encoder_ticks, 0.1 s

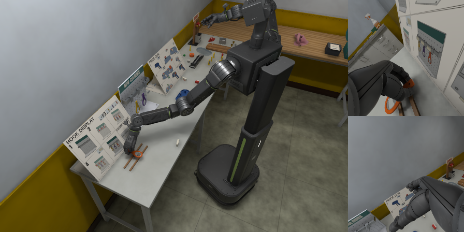R joints 120 45 -83 134 -112 70 -35, 432 -7 554, 28 79 -54, 93 -37 -7, 81, tips 13 -10 103, 18 89 104, 3 90 105, -11 90 102, -24 88 86. L joints 25 25 69 59 138 65 -129, 269 731 40, 0 0 -100, 42 -91 0, 13, tips 13 -27 104, 20 -52 105, 5 -53 105, -8 -34 50, -18 -34 45. Torso joints 822. Base. Camera -546 1052 1154, 55 -45 -70, -64 -77 0
3418,2561,1107,3571,777,2844,1645,81,13,-10,103,18,89,104,3,90,105,-11,90,102,-24,88,86,2329,2331,2831,2719,3616,2786,580,13,13,-27,104,20,-52,105,5,-53,105,-8,-34,50,-18,-34,45,822,0,0,2048

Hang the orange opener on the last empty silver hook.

3418,2561,1106,3571,777,2844,1645,81,13,-10,103,18,89,104,3,90,105,-11,90,102,-24,88,86,2344,2324,2839,2759,3609,2813,547,0,14,-40,100,19,-45,103,5,-46,102,-8,-35,48,-18,-34,44,822,0,0,2048
